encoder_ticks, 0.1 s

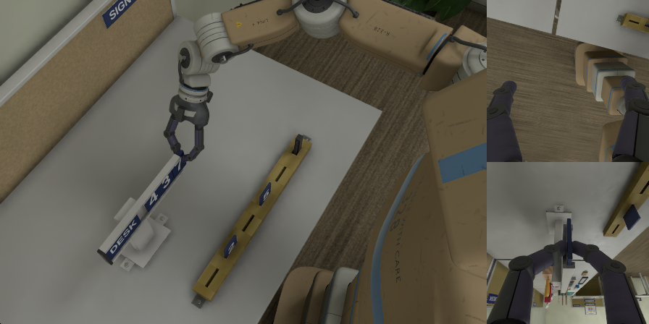R joints 93 24 -120 56 -39 37 -27, 542 -186 196, 10 51 -85, -97 24 4, 0, tips 0 -6 145, 0 9 146. L joints -24 146 47 104 -82 49 -127, 343 326 467, 0 0 -100, 0 -100 0, 126, tips 0 75 146, 0 -74 147. Torso joints 561. Base. Camera 249 274 1127, 14 -45 -88, -96 -28 -1
3109,2316,687,2682,1603,2470,1742,0,0,-6,145,0,9,146,1778,3711,2581,3229,1120,2606,601,126,0,75,146,0,-74,147,561,0,0,2048

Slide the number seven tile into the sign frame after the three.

3107,2311,688,2679,1603,2469,1744,0,0,-7,145,0,10,146,1778,3711,2581,3229,1120,2606,601,126,0,75,146,0,-74,147,561,0,0,2048
